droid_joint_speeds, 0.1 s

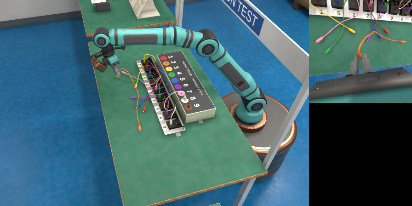R joints 5 35 53 9 107 -24, 930 -46 948, -25 16 -96, -32 92 24, 11. Base. Camera 925 1175 1962, -11 -68 -72, -99 17 0

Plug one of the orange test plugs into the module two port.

[-0.06, -0.39, 0.62, -0.39, 0.04, 0.30, 1.00, 0.000, 0.000, 0.00]
